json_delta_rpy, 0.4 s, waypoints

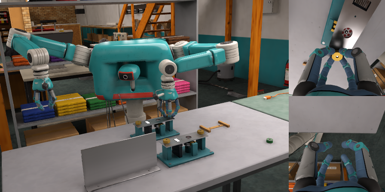R 419 -365 164, 0 1 -100, -32 -95 -1, 34, tips 0 -24 123, 24 0 123, 0 24 123, -24 0 123. L 384 165 85, 0 0 -100, 4 -100 0, 19, tips 0 16 123, 15 0 123, 0 -17 123, -18 0 123. Camera 1581 59 522, -96 0 -28, 1 100 -5

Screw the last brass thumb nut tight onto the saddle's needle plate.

{"right": {"position": {"x": -1.0, "y": 0.5, "z": 0.8}, "rotation": {"roll": 0.0, "pitch": -0.1, "yaw": 0.0}, "thumb": {"thumb_x": 0.0, "thumb_y": 0.1, "thumb_z": 0.0}, "index": {"index_x": 0.4, "index_y": 0.0, "index_z": 0.1}, "middle": {"middle_x": 0.0, "middle_y": -0.1, "middle_z": 0.0}, "ring": {"ring_x": -0.5, "ring_y": 0.0, "ring_z": 0.4}}, "left": {"position": {"x": -2.8, "y": 1.7, "z": 0.6}, "rotation": {"roll": -0.2, "pitch": 0.2, "yaw": -53.9}, "grip": 0.03, "thumb": {"thumb_x": 0.0, "thumb_y": -15.4, "thumb_z": -7.9}, "index": {"index_x": -19.9, "index_y": 0.0, "index_z": -11.8}, "middle": {"middle_x": -2.0, "middle_y": 21.0, "middle_z": -11.0}, "ring": {"ring_x": 22.7, "ring_y": 0.0, "ring_z": -12.9}}}
